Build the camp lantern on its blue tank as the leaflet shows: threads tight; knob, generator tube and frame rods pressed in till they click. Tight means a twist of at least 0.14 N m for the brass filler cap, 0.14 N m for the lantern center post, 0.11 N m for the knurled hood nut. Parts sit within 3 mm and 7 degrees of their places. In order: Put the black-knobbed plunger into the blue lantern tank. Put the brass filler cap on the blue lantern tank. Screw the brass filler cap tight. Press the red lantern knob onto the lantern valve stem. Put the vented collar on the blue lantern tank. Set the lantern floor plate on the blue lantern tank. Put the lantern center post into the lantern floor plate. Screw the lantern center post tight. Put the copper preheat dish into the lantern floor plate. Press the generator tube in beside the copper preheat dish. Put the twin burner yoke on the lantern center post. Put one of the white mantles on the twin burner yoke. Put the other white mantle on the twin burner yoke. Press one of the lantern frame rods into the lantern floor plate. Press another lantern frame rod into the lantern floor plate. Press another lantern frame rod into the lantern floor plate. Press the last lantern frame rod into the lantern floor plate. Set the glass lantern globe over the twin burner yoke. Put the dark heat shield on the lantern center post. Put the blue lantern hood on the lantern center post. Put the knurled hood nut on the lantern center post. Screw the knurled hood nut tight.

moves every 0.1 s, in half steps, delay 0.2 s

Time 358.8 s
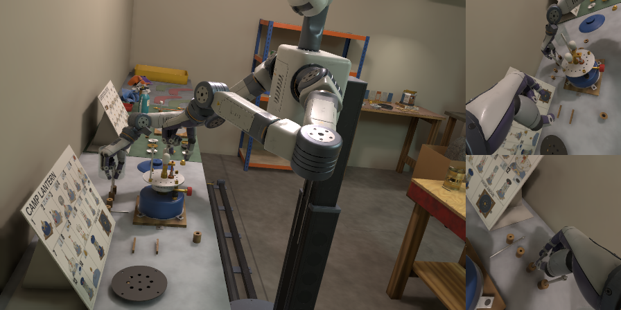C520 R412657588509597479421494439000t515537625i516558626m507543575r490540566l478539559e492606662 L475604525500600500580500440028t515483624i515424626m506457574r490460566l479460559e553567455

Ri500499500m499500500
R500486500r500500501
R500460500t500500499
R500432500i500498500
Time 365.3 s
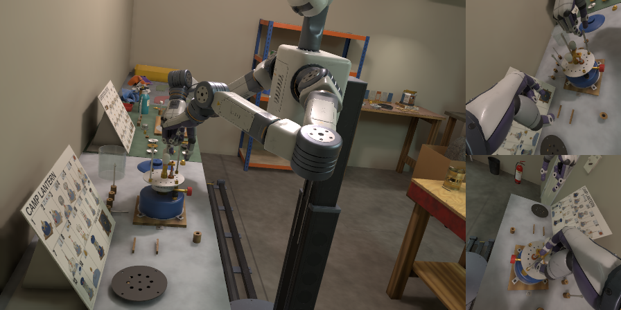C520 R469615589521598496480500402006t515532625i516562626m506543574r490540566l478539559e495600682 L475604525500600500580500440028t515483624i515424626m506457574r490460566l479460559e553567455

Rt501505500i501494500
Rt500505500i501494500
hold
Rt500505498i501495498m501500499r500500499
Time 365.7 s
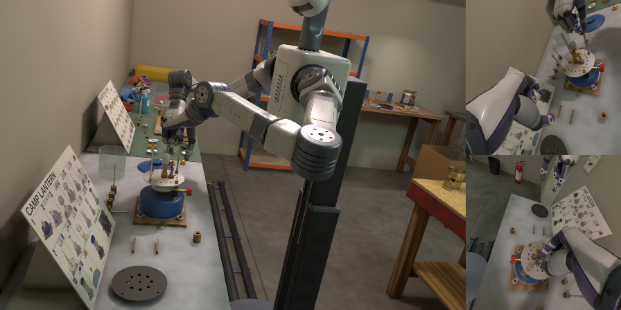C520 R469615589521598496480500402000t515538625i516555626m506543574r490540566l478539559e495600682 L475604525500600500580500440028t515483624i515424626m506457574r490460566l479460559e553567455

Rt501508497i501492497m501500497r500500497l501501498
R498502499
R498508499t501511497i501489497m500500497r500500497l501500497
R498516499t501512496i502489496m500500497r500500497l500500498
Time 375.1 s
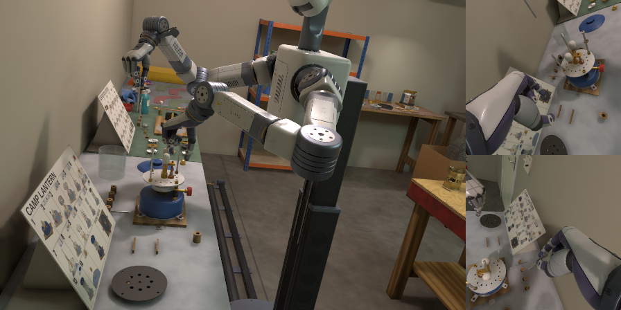C520 R436571587515598485449494414000t515538624i516555625m507543569r490541561l479540555e475578667 L475604525500600500580500440028t515483624i515424626m506457574r490460566l479460559e553567455

R617516434500476500500
R609534439501474498500
R589570450501470498500
R563600462499470497500
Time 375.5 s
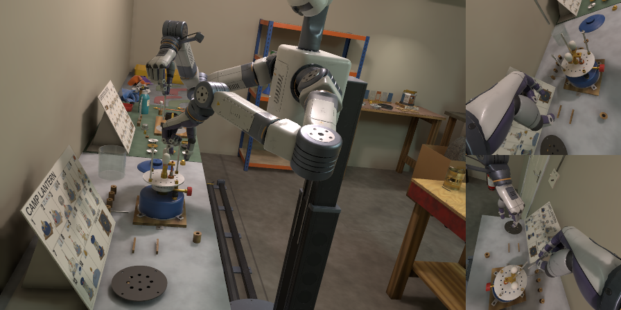C520 R460573573517598487464494407000t515538624i516555625m507543569r490541561l479540555e476584660 L475604525500600500580500440028t515483624i515424626m506457574r490460566l479460559e553567455

R532620481499474497500
R513630494498476499500
R502630501500478500500
R500622500500480500500
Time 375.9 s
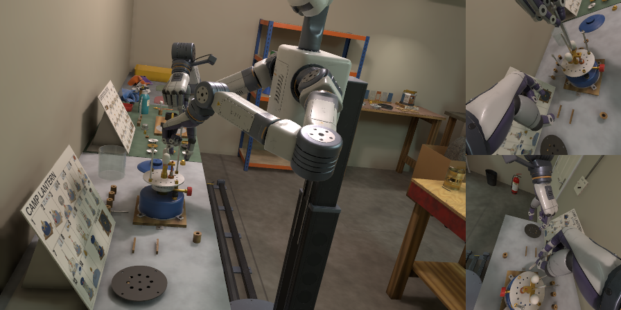C520 R471594567520598491484494401000t515538624i516555625m507543569r490541561l479540555e483596660 L475604525500600500580500440028t515483624i515424626m506457574r490460566l479460559e553567455

R500592500500488500500
R500566500
R500532500
R500510500499500502500
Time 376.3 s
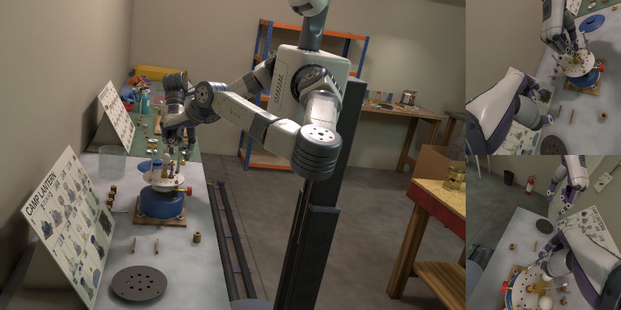C520 R471616567522597494496494400000t515538624i516555625m507543569r490541561l479540555e490604663 L475604525500600500580500440028t515483624i515424626m506457574r490460566l479460559e553567455

hold
hold
R497502501
R497504503
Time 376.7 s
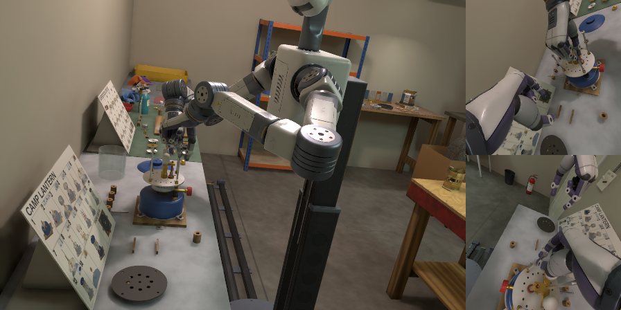C520 R471619567521598493496494400000t515538624i516555625m507543569r490541561l479540555e491604663 L475604525500600500580500440028t515483624i515424626m506457574r490460566l479460559e553567455

R497510503
R499514502
R500516500
R500514500
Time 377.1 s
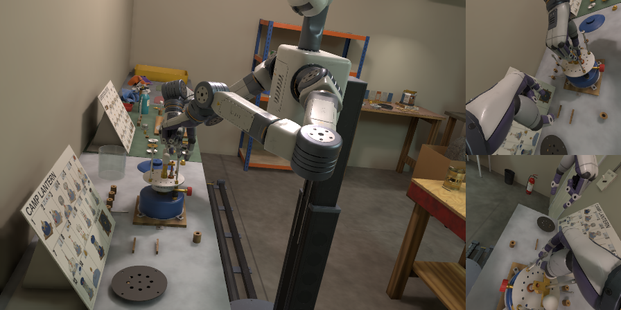C520 R471620567521598493496494400000t515538624i516555625m507543569r490541561l479540555e491605664 L475604525500600500580500440028t515483624i515424626m506457574r490460566l479460559e553567455

hold
hold
R500500500
hold
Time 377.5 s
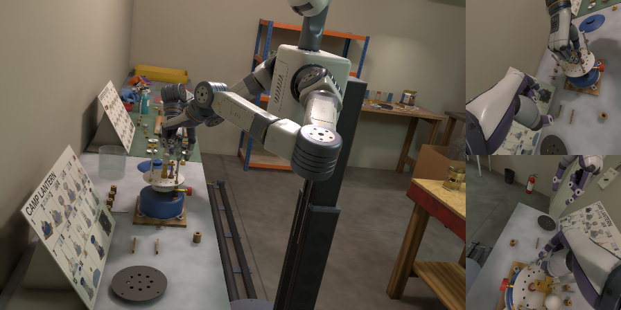C520 R471623567521598493496494400000t515538624i516555625m507543569r490541561l479540555e492605664 L475604525500600500580500440028t515483624i515424626m506457574r490460566l479460559e553567455

Ri500498499
Rt500501500i500499500
Rt500499500i500501500
Rt500496500i500503500
Rt500495500i499505500
hold
Rm500500502r500500502l500500502
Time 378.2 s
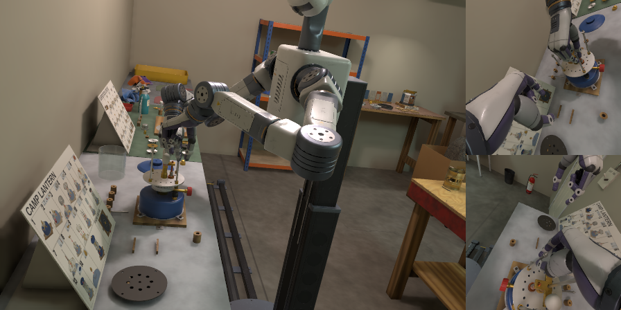C520 R471623567521598493496494400000t515536624i516557625m507543569r490541561l479540555e492605664 L475604525500600500580500440028t515483624i515424626m506457574r490460566l479460559e553567455

Rt500498500i500502500l500499503
R500496500m500501503r500500503l500498503
R501482498503500499500m500500502l500499503
R501468498506498500500m499500502r500500502
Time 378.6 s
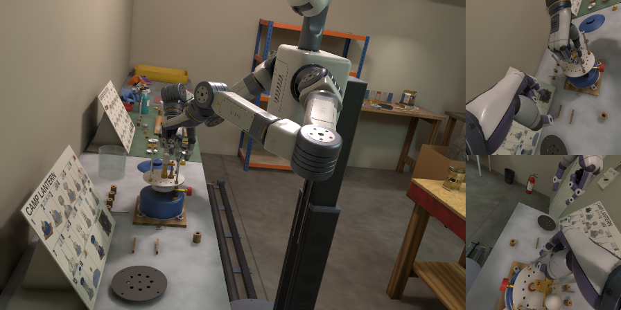C520 R471623567521598493496494400005t515532624i516561625m507543570r490541563l478540557e492605664 L475604525500600500580500440028t515483624i515424626m506457574r490460566l479460559e553567455

R501462498509498499500m499500502r500500502
R501464498509498499500m500500502
R501478498m500500502
hold
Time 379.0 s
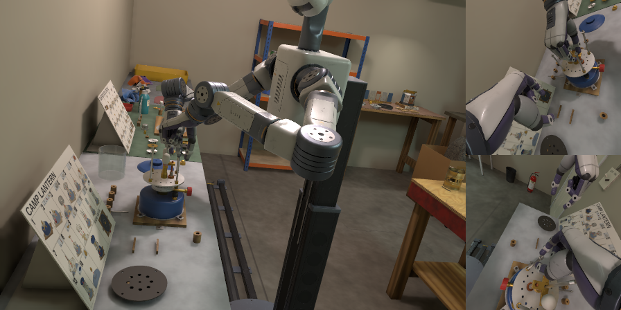C520 R471617567521598498497499400006t515531624i516562625m506544573r490541565l478539559e488601661 L475604525500600500580500440028t515483624i515424626m506457574r490460566l479460559e553567455

hold
hold
hold
hold
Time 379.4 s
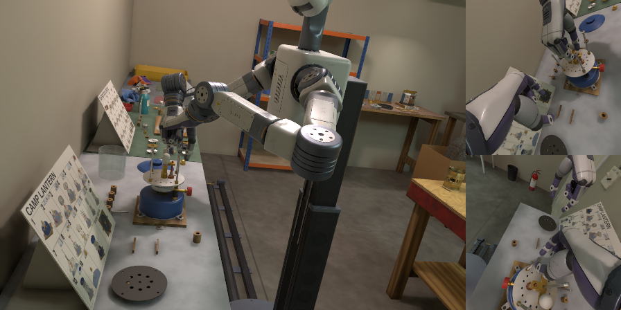C520 R471615567521598499497500400006t515531624i516562625m506543574r490541566l478539559e487601661 L475604525500600500580500440028t515483624i515424626m506457574r490460566l479460559e553567455

hold
Rt500504500i500496500
hold
Rt500504500i500495500
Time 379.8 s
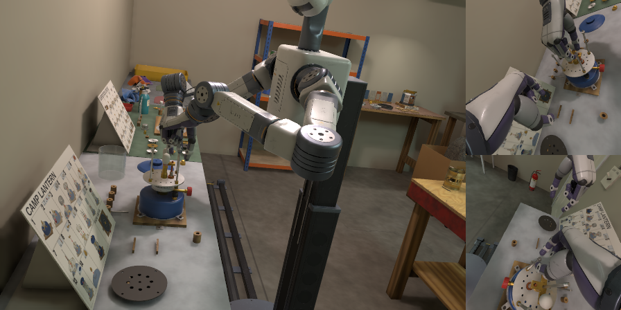C520 R471615567521598499497500400006t515532624i516561625m506543574r490541566l478539559e487601661 L475604525500600500580500440028t515483624i515424626m506457574r490460566l479460559e553567455

Rt500504500i500495500
Ri500495500
Rt500503500i500495500
hold
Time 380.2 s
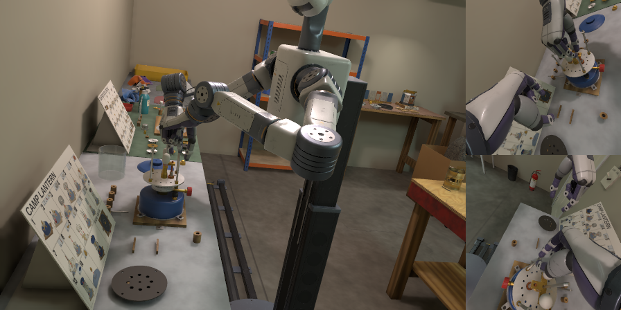C520 R471615567521598499497500400000t515537624i516556626m506544574r490541566l478539559e487601661 L475604525500600500580500440028t515483624i515424626m506457574r490460566l479460559e553567455

Rt501503499i501496498m500500499
R500500500t501507498i501493497m500500497r500500498l501500498
Ri501494497r500500497
R500504500t501509498i501493498m500500497l501500497
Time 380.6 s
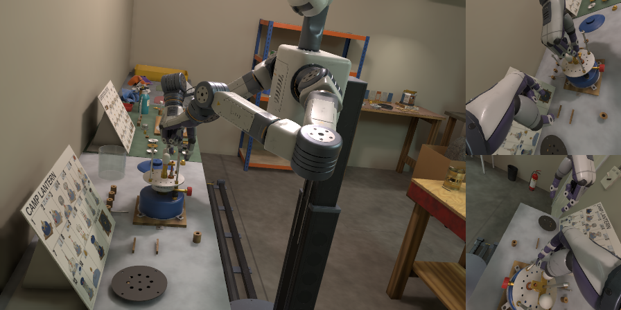C520 R471615567521598499497500400000t515537624i516553625m506544573r490541565l478539559e487601661 L475604525500600500580500440028t515483624i515424626m506457574r490460566l479460559e553567455

R500510500t501510497i501492497m500500497r500500497
R500518500i502491497m500500497r500500497l501500498
R500526500i502490497m500500497l500500498
R499528502m500500497r500500497l500500498
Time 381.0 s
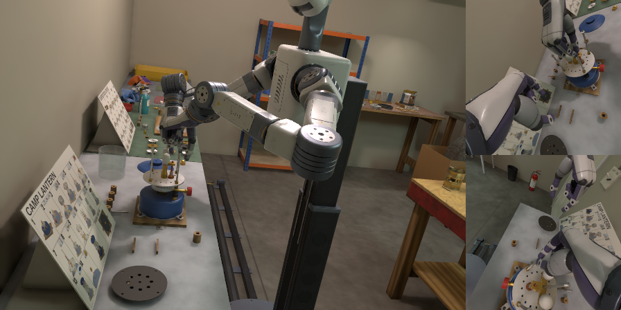C520 R471615567521598499497499400000t515539624i517553625m506544569r490541561l479539556e487601661 L475604525500600500580500440028t515483624i515424626m506457574r490460566l479460559e553567455

R499526502t500506498i500493498m500500497l500500498
R501520503
R501510503m500501499r499501499l500501499
R501498503
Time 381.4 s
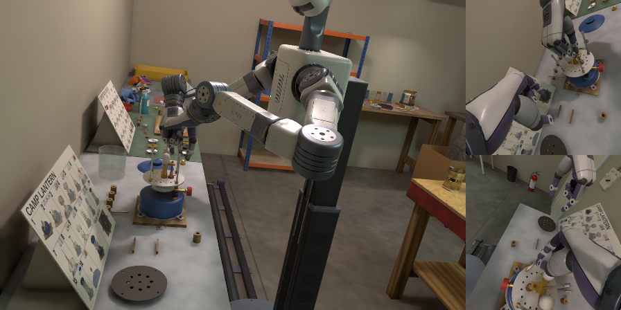C520 R471615567521598498497499400000t515538624i517552625m506544566r491540559l479539554e488601661 L475604525500600500580500440028t515483624i515424626m506457574r490460566l479460559e554567455

R499488502
R499484502t501508498i501492497r500501500l500501500
R502486501t501509497i502489496m500500499r500501499l500501499
Rt501505499i501494498
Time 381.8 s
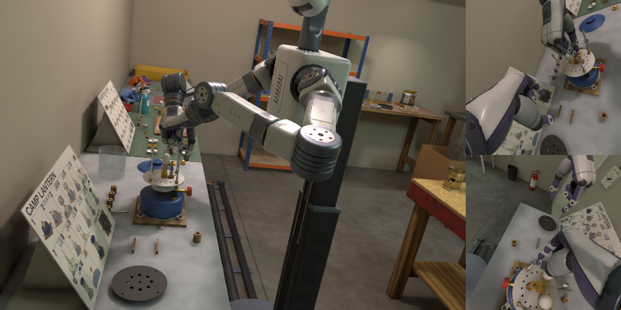C520 R471613567521598499497500400000t515540624i517551625m506545566r490541558l478540553e487600660 L474604525500600500580500440028t515483624i515424626m506457574r490460566l479460559e553567455

Rt501505498i501495498
Rt501506498i501493497
Rt501508497i501492497m500500499r500501499
Rl500500499 L500500500
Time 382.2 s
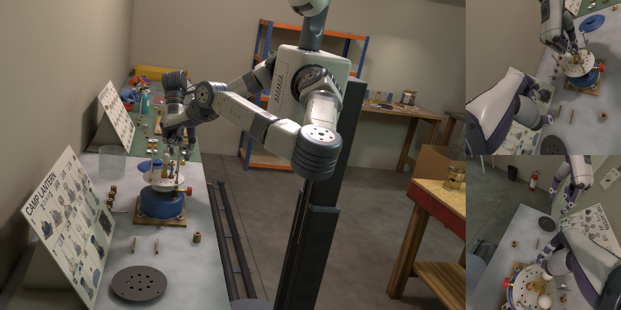C520 R471613567521598499497500400000t515541624i517550625m506545565r490542557l478541552e486600660 L475604525500600500580500440028t515483624i515424626m506457574r490460566l479460559e553567455

Rm500500499r500501499 Lt500503501i500495501
Rm500500499l500501499 Lt499511502i499486501
Rr500500499 Lt500521501i500478500
Ri502492497 Lt500524498i500477497
Rt502507498 Lt501518497i501485497
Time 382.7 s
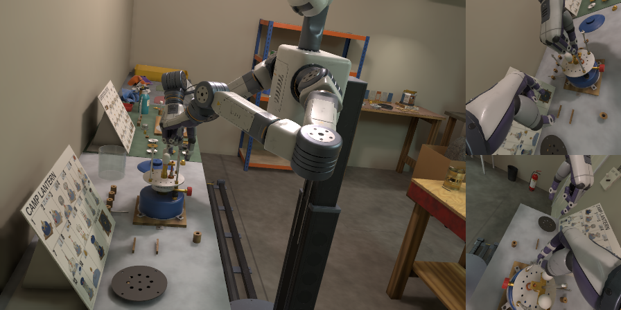C520 R471613567521598499497500400000t514541623i517551625m506545563r490543556l478542551e486600660 L475604525500600500580500440040t515490626i515414627m506457574r490460566l479460559e553567455

Rt502507497
Ri501493497 Lt500504499i500497499
Rt501506497
R499498504i501494497 L497504501t500495501i500509501
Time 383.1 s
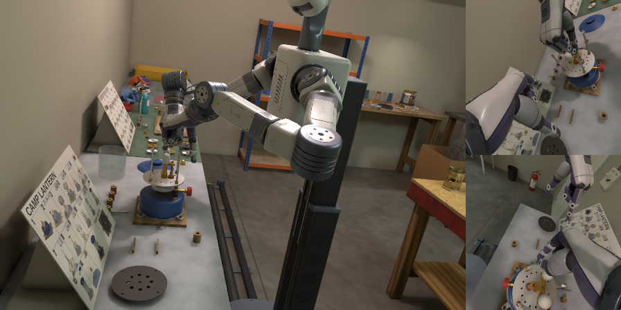C520 R471613567521598499497500400000t515540623i518550625m506545563r490543556l478542551e486600660 L475604525500600500580500440071t516512623i515395624m506457574r490460566l479460559e553567455

R496488520497504503500t501498499i500502500m500500502r500499502l501499501 L485518512499506502500t500488501i500517498
R492478544494510504500t500485501i498517502m500499507r500499503l501498505 L470538526497514501500t500487501i500516496
R487476584487520506500t500476501i498527501m500499509r500498508 L450562542497520503500t500488501i500515487e439548532
R480480618482526509500t500478501i498524500m500500506r500499505l500499504 L435580556494526504500i501513485
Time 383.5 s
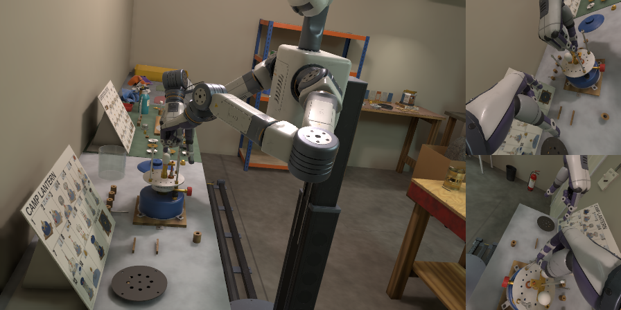C520 R471611571520598497494498400000t515537623i518554625m506544566r490542558l478541552e487600665 L472608527500600499577500437054t515503625i515411622m506457574r490460566l479460559e550571457

R477482638481530513500t500487500m500500502 L428592564494530504500t499498497i501511488
R479484638482532515500t500496500i499504500m500500503r500500502l500500502 L427592566496530507500t500495493i502510495
R481486637482532515500e606484630 L428594563496530507500t500490486i501510499
R481488637482532515500r500500502 L427596560496532507500t501489484i501510500
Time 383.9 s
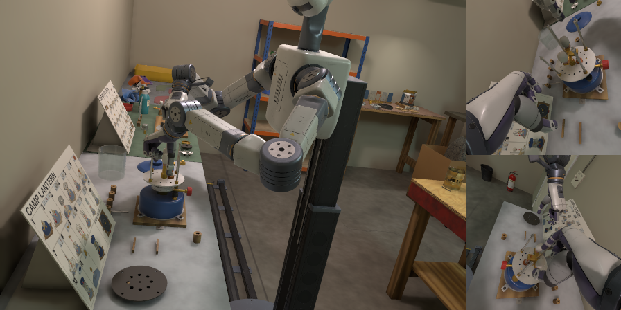C520 R466606596509598481474484405030t515516624i516578626m506544572r490541563l478540557e502600692 L457625539496600496563499422038t515495623i516426608m506457574r490460566l479460559e534584468

R479490638484532516500i500499500r500500502l500500501 L427594562496532507500t501490488i501505500
R478494636486532516500t500501500 L427592562497530508500t501491494i501504500
R479498626488528517500e619428586 L430588559497528508500t501490498i500502500
R482500610489526515500i500499499l501500501e606460548 L436582552497526508500t501489499
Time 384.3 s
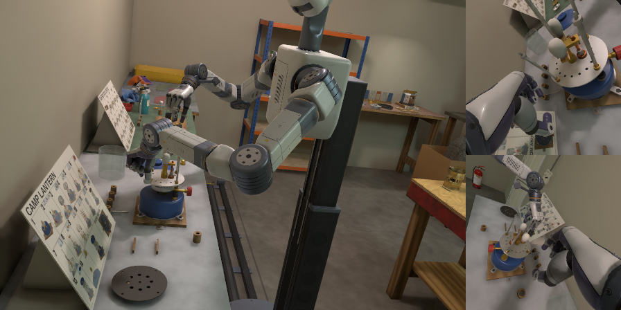C520 R461604625491595470456469416030t515516624i515577626m506544574r490541565l478540558e528591717 L442645552492600495544499410020t516481607i518435608m506457574r490460566l479460559e520593484

R487500590491522514500e589496517 L439582551497526508500t500498500i500502500
R489504570494518511500l501499501 L440586547497526508500t500501499i501504499m500500498r500500499l500500499
R491504546 L452580537500520506500t500499500i500501500m500499500r500500501l500501500
R495502521499504502500 L474566521t501497500i500499500
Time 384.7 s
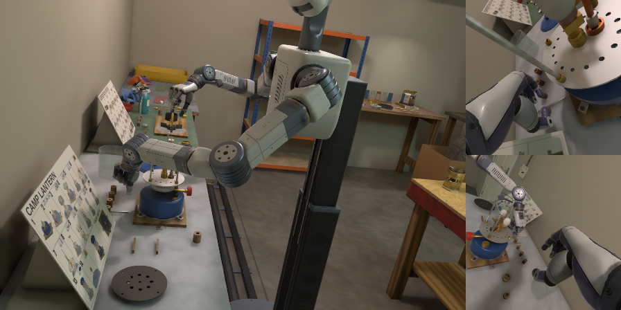C520 R457604644476591466447458426028t515517624i515576625m506544574r490541566l479540559e546587723 L429663563486599496526499403012t517474606i518437608m506457574r490460566l479461559e509598504

R499500504 L492542506499502502500t500496500m500500501r500500501l500500501
L498520499t500500499i500501499
Lt500498500i499500500
hold
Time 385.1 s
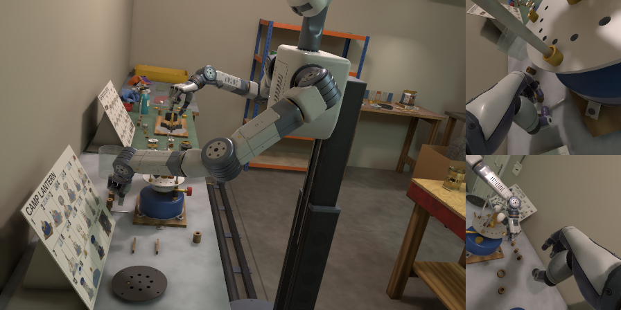C520 R457604647475591466446458427028t515517624i515576625m506544574r490541566l479539560e548588722 L425672566485599496522499402009t517471606i518437608m506456574r490460567l479461560e506600513

hold
L500510500i500499500
L501526498
L503536497
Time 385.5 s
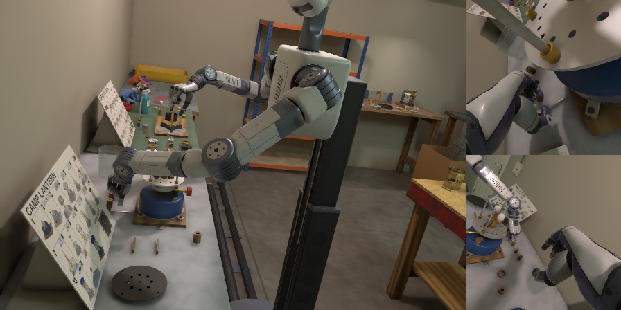C520 R457604647475591466446458427028t515517624i515576625m506544574r490541566l479539560e548588722 L425673566484599496522499402008t517470606i518437608m506457574r490460567l478461560e506600513

L501536498
L500532500
L500528500
L500520500
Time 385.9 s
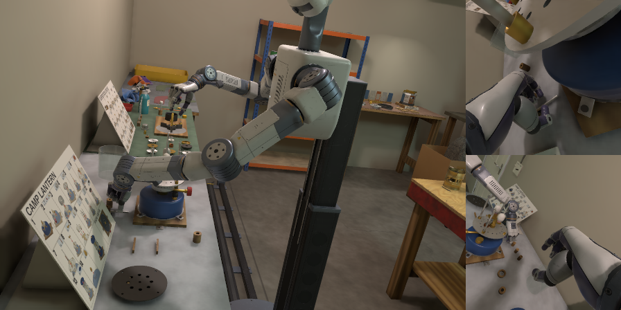C520 R457604646475591466446458427028t515517624i515576625m506544574r490541566l479539560e548588722 L426680566485599496522500402008t517469606i518436608m506457574r490460567l478461560e506602518

hold
hold
Lt500499500i500501500
Lt500495500i500505500
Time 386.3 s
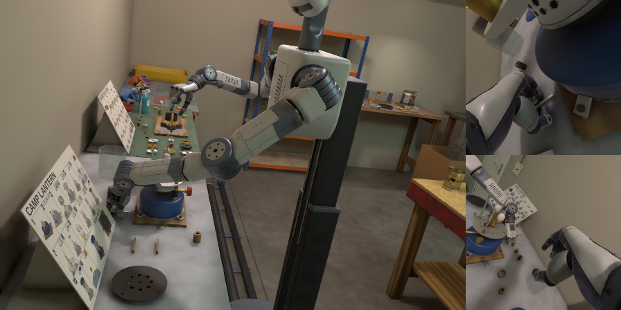C520 R457604646475591466446458427028t515517624i515576625m506544574r490541566l479539560e548588722 L426683566485599496522500402008t517469606i518436608m506457574r490460567l478461560e506602520

hold
Li501505500
Li501505500
Li501505500
Lt500504500i500505500
